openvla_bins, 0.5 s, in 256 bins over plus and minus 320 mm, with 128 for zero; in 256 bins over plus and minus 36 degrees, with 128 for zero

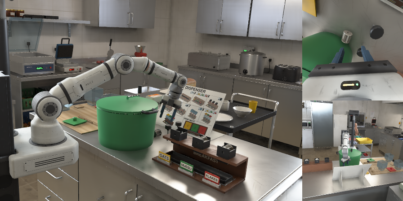R 87 97 1743, -32 93 16, 91 35 -21, 54. Base. Camera 641, 5 -97 -25

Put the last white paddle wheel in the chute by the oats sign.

117 139 136 91 188 154 125 128 128 128
